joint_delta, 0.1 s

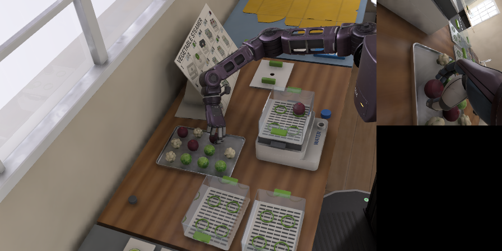R joints 81 27 -91 63 123 -61 -95, 584 -47 32, 29 12 -95, -38 92 0, 45, tips 12 11 105, 20 68 106, 5 68 105, -8 34 56, -18 32 50. Torso joints 629. Base. Camera 539 998 1057, 9 -73 -67, -99 -1 -13

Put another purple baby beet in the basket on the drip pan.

R495500501499498503497499t500500500r500500500l501500500
